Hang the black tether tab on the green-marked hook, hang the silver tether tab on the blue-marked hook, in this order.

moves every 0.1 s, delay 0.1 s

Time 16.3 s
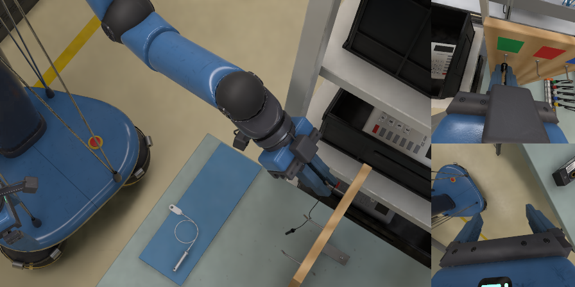C568 R405823337522598498548488413094e338791392 L548768339567560456445500416012e458763420

L501500499497500496500
hold
L500500500
hold
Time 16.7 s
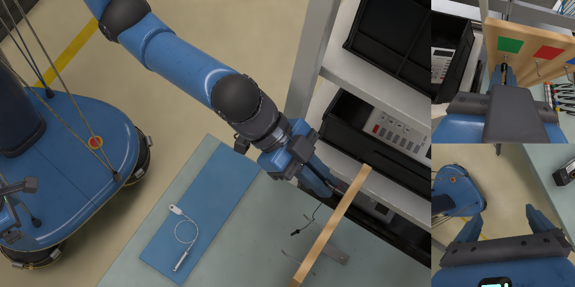C568 R405823337522598498548488413094e338791392 L548769339569556455445500416012e457764420

hold
hold
hold
hold
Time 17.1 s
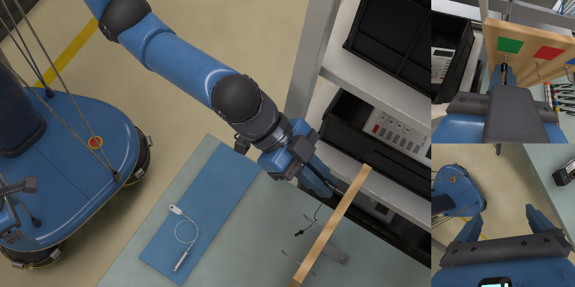C568 R405823337522598498548488413094e338791392 L548769339569556455445500416012e457764420

hold
hold
hold
hold
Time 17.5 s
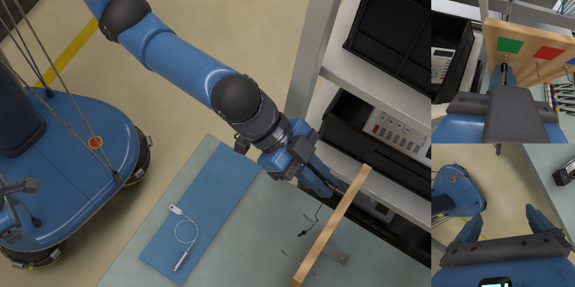C568 R405823337522598498548488413094e338791392 L548769339569556455445500416012e457764420

hold
hold
hold
hold
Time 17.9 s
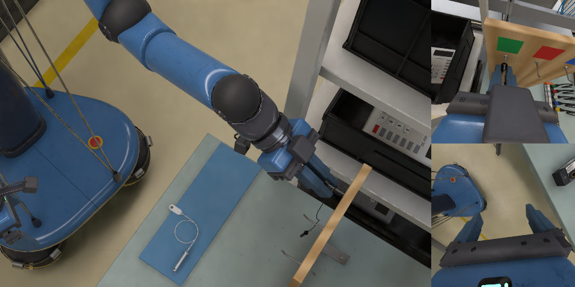C568 R405823337522598498548488413094e338791392 L548769339569556455445500416012e457764420

hold
L500499500500500500524
hold
hold
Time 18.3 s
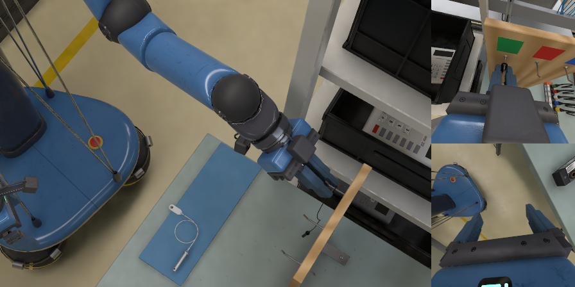C568 R405823337522598498548488413094e338791392 L548768339569556455445500416012e457764420

hold
hold
hold
hold
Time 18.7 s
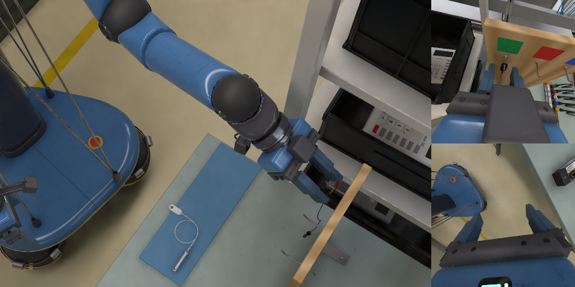C568 R405823337522598498548488413094e338791392 L548768339569556455445500416036e457764420

hold
L499500501
L496499503
L493498505
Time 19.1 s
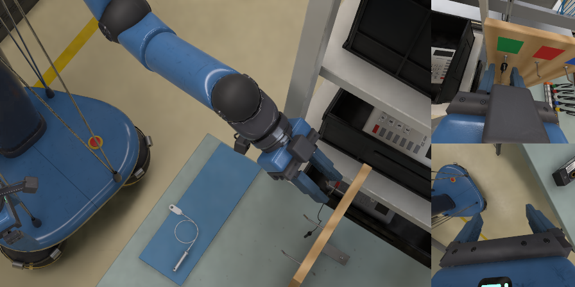C568 R405823337522598498548488413094e338791392 L548768339569556455445500416036e457765421

L488497508
L483496511
L482495512
L485496511
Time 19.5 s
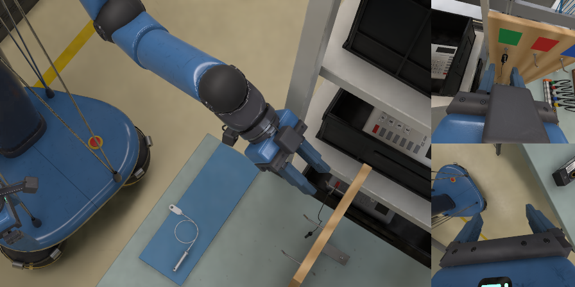C568 R405823337522598498548488413094e338791392 L541767343569556455445500416036e453769424

L489497508
L494499504
L498500501
hold
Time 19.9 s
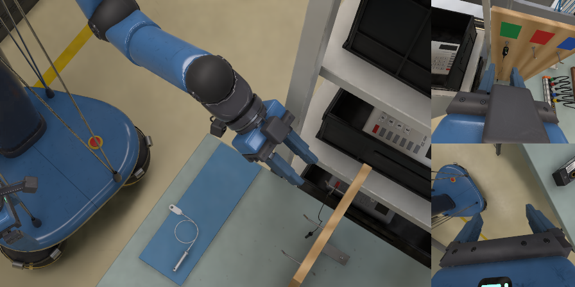C568 R405823337522598498548488413094e338791392 L538766345569556455445500416036e451771425

hold
hold
L499500501
L497501501502501499500
L493504503505504497500
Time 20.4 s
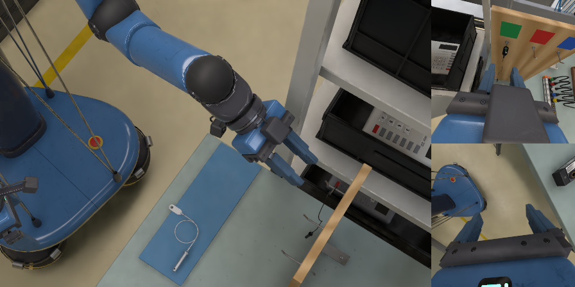C568 R405823337522598498548488413094e338791392 L537766346569556455445500416036e451771425

L488507504509507495500
L481512507515511493500
L473517510520516490500
L466521512525521487500
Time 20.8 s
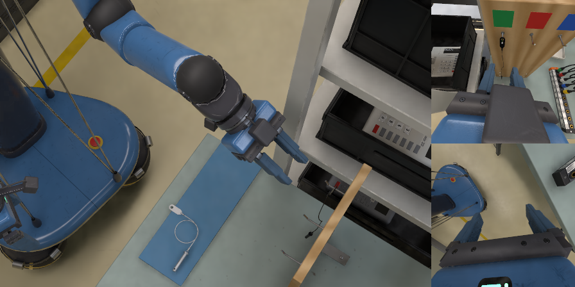C568 R405823337522598498548488413094e338791392 L531770348568558456435520427036e445776429

L461524513529524485500
L458526514531526484500
L456527513533529484500
L456527512533530484500
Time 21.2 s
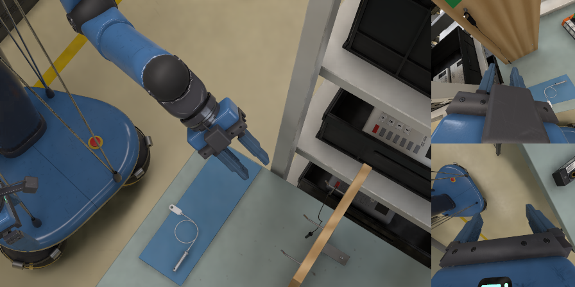C568 R405823337522598498548488413094e338791392 L513781354565563457425560473036e434783438

L457528511532530484500
L459529510531531484500
L461531509531532485500
L466536506531532486500
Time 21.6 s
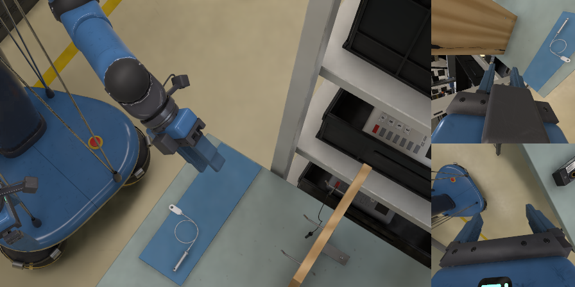C568 R405823337522598498548488413094e338791392 L494794358561568460445573540036e424788447

L470540504530532486500
L475544502529533486500
L478548501529534486500
L481550500528534487500
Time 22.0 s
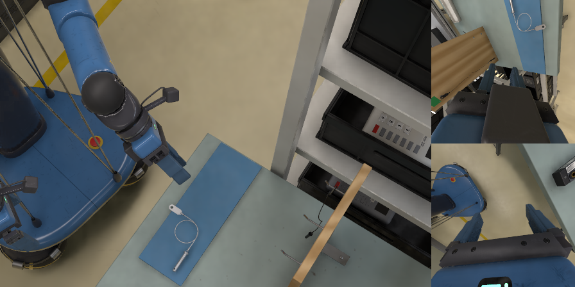C568 R405823337522598498548488413094e338791392 L481813359557574463492550586036e419789454

L483548500525532488500
L484542500522529490500
L486536500518524492500
L490526500513518494500
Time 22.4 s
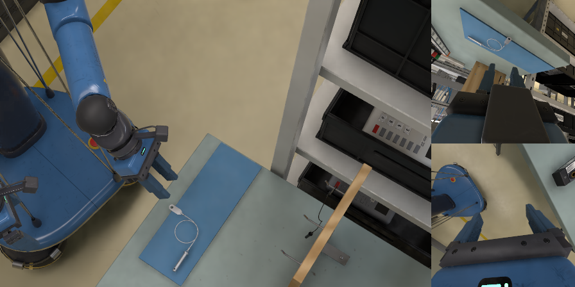C568 R405823337522598498548488413094e338791392 L474833359553578466540513591036e418790455

L494517500509512496500
L496509500504506498500
L498504500501503500500
hold
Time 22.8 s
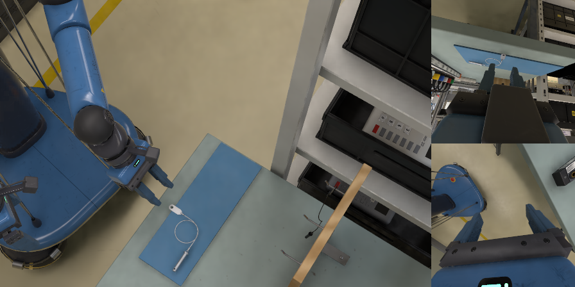C568 R405823337522598498548488413094e338791392 L471840359552579466554500584036e418790455

hold
hold
hold
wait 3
L501501499
